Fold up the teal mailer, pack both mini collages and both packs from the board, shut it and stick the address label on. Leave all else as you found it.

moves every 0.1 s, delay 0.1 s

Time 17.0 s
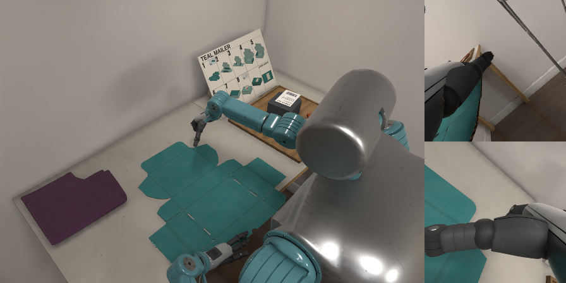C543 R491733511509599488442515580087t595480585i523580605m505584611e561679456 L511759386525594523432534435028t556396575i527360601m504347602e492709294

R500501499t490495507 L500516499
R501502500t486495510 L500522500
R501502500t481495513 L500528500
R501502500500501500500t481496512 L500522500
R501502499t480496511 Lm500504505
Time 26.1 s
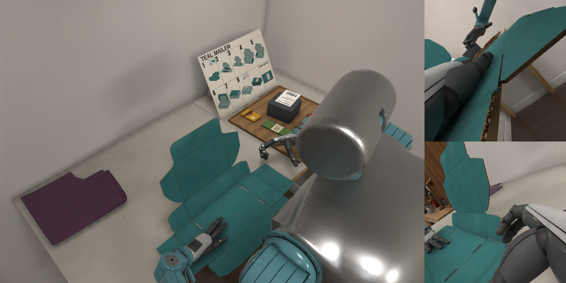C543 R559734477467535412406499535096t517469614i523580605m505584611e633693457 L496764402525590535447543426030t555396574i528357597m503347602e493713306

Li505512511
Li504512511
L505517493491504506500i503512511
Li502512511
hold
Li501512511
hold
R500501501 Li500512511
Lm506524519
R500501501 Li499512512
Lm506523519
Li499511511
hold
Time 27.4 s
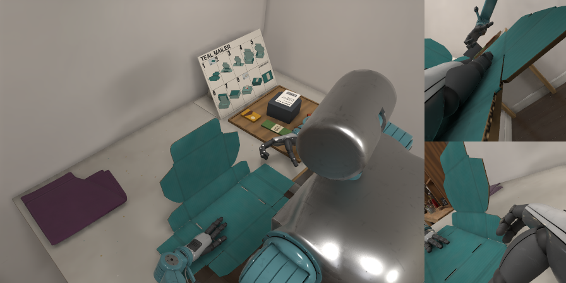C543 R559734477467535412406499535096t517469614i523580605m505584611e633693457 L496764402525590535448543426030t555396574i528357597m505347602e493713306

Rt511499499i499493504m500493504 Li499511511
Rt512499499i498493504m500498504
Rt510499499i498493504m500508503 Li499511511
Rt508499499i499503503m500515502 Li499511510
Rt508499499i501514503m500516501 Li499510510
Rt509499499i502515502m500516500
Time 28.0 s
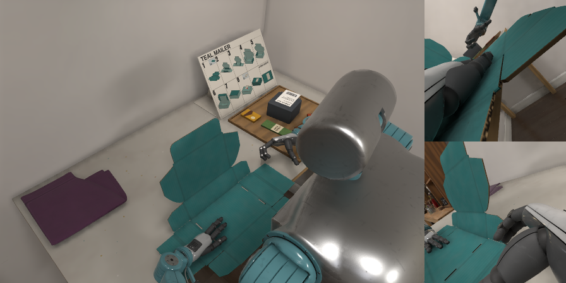C543 R559734477467535412406499535096t531468613i521576611m505592616e633693457 L496764402525590535447543426030t555396574i527357597m504347602e493713306

Rt512500497i502515501m500516499 Li499511510
Rt514498495i501515500m500516498 Lm507523519
Rt512496494i501515499m500513498
Rt508498496i501515497m500509499
Rt511500496i501515496m500507500
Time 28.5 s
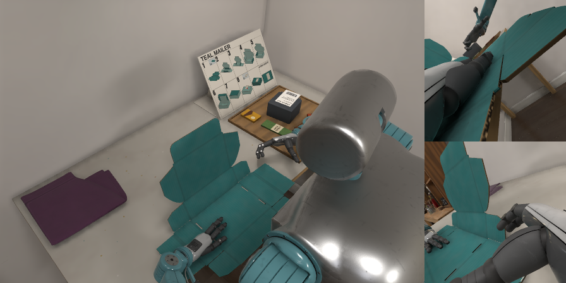C543 R559734477467535412406499535096t550469609i524602612m505616614e633693457 L496764402525590535447543426030t555396574i527357597m504347602e493713306

Rt512500495i501513497m500506500 Li499511511
Rt511500495i501509498m500506500
Rt512499492i500507499m500506500 Li498511511m508523518
Rt511499492i500506499m500506500
Ri500505499m500506499
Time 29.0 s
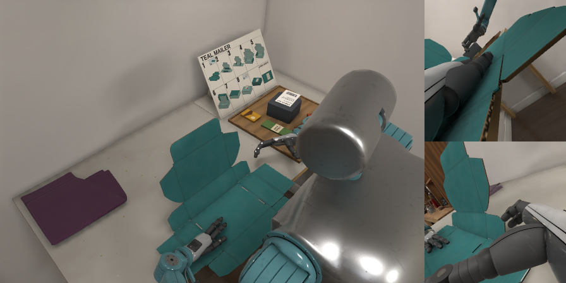C543 R559734477467535412406499535096t568470602i525619608m504626614e633693457 L496764402525590535447543426030t555396574i527357597m504347602e493713306

Ri500505499m500506499
Ri500505499m500506499 Li499511510
Ri501505499m500506498 Lm508523519
R493503500498499499500i501505498m500506498
R477509498494496499500i501505498m500506498
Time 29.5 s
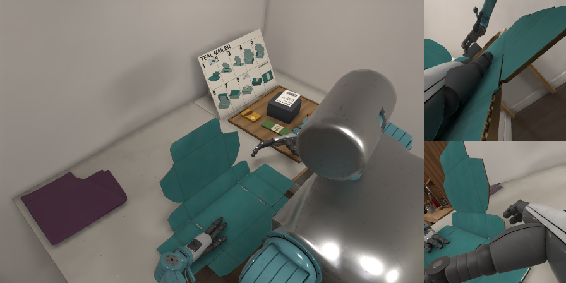C543 R559734477468535412406500534096t574470598i525628606m504636612e632694458 L496764402525591535447543426030t555396574i527357597m504347602e493713306

R462512494492492499500i500505498m500505498 Li498511511m509522519
R456512487494487499500i500505498m500505497
R458509481497483499500i500505497m500506496 Lt501500500
R460506477500481500500i500505497 Lm509523519
R468503478504482501500i501505496m500504497 Lt499499500
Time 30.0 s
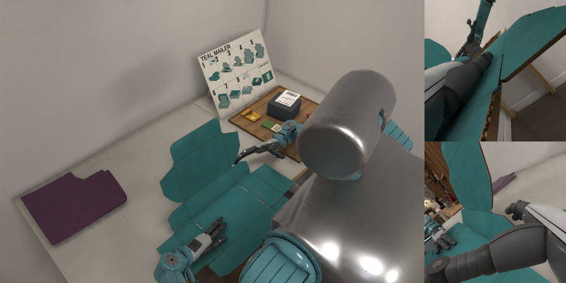C543 R542739472484526405402503517096t574470598i526636603m504645608e607696461 L496764402525591535447542426030t555396574i527356596m504346602e493713306

R488499486513485504500i501505496m500504497 Lt499500500
R507496493520488507500i501504496m500504497
R516495495522489509500m500504497 Lt498499500
R517497493521490509500i500501499m500503498 Lt498499500
R517500490518490509500i500501500 Lt496498500
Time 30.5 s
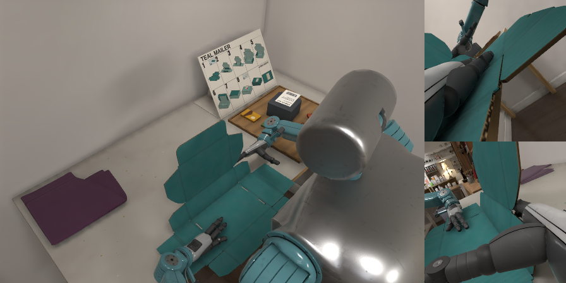C543 R539739464507552415401494489096t574470598i527644596m504653603e608695462 L496764402525590535447543426029t555396574i527357597m504347602e493713306

R518503488514491508500 Lt501500500
R517506487510492507500i501498503m500500499
R516508485507493505500i502497504e522498497 Lt499500500m510523518
R516510483505494503500i503500499m500502497e519499496 Lt502501500
R516511483503496502500i504504494m500504495 Lt501500500
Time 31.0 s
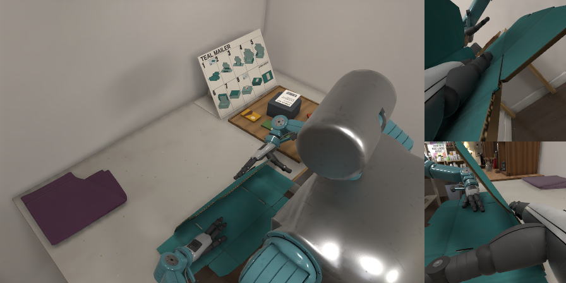C543 R548742458510570429405487473096t574470598i527644596m504652604e621695460 L496764402525590535447543427029t554395574i527357597m504347602e493713306

R517514482501497501500i504504493m501506493
R517515482i501505493m503505493
R512512487i498502497m505505492 Lt501500500
R507508492i496502497m506500500 L504517494t501500500i498511511
Ri494498503m506494509
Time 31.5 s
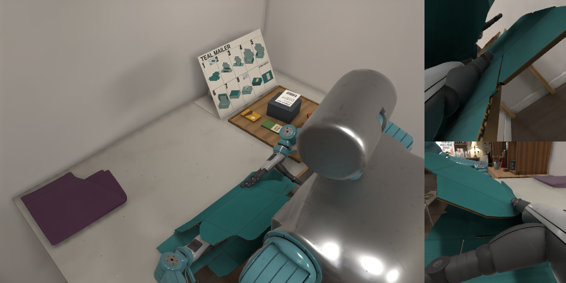C543 R555747451510571431406485471096t574470598i529651587m505664587e628696457 L496764402525590535447543427030t557396574i528357597m505347602e493713306

R500502499i493492511m504488517 Lt498500500i497511511
R495497504i493489514m503488517 Lt500500501m508523519
R490492510i494488514m502488516 Lt499500500
R487491515500499497500i496487513m501487515
R486491518500501497500i499488512m498486515
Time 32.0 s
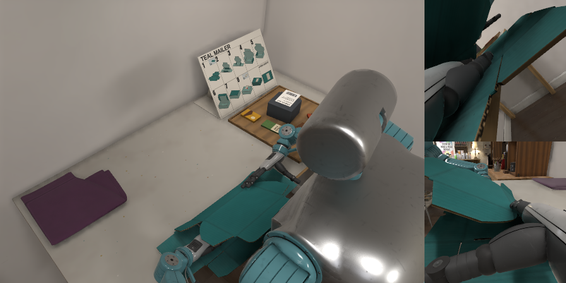C543 R553744453510571430406484470096t574470598i524642599m507654601e624696459 L496764402525590535447543427030t555396574i528356597m505346602e493713306

R484491518498503497500i502493506m495488511 Lt499499500i496511511
R483491518496505497500i505502498m495498501
R484493515494505495500i507511488m499507493 Lt500500501m508523519
R486495512493506494500i507512487m501510490 Lt501501500
R487496510492506494500i504511486m502507493 Lm507523520
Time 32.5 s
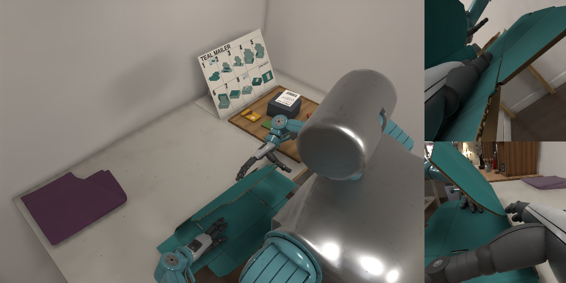C543 R545740461509566425403488478096t574470598i529642598m503648608e614695462 L496764402525590535447543427030t555396574i527356596m505346601e493713306

R489498509491506495500i498504496m501504496 Lt501501500i496512512
R490500507491505495500i496498503 Lt499500500
R491502506491505495500i495494508 Lt498499500m507523519
R491502505490506496500 Lt499500500i496511511
R495501506490507496500i499498502
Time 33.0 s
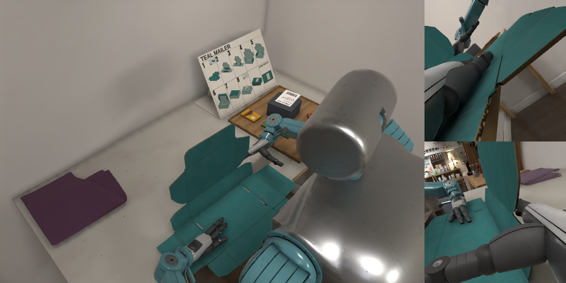C543 R540739465507552415401495489096t574470598i527644596m504654602e605695462 L496764401525590535447543427030t555396574i527356597m505346602e493713306

R515497514494513498500
R537492523498519501500 Li496511510
R549488524503522507500e576494492
R546485519508521514500e573491485 Lt501500500
R535484510514516522500
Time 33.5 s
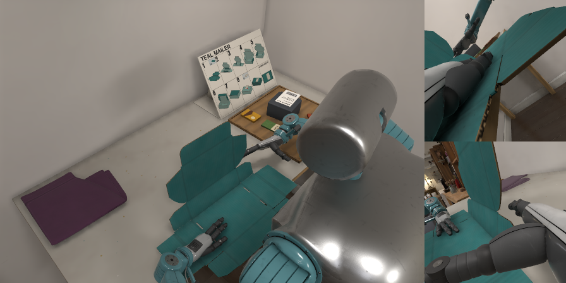C543 R552735473479547414402490518096t574470598i527643597m504654602e631693458 L496764402525590535447543427030t555396574i527357597m504347602e493713306

R526485502518511528500 Lm508522518
R520488496521508531500
R516490493522506532500
R514491490522506532500 Lt499500500
R512492485521505531500
